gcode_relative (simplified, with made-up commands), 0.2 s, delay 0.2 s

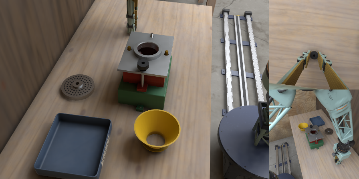R 759 -60 849, 0 0 -100, 2 100 0, 34. Camera 543 1009 1555, 13 -69 -72, -98 -19 1

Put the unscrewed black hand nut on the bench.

G91 G1 X-0.3 Y-0.1 Z-0.1 A0.0 B0.0 C0.0 S47.2
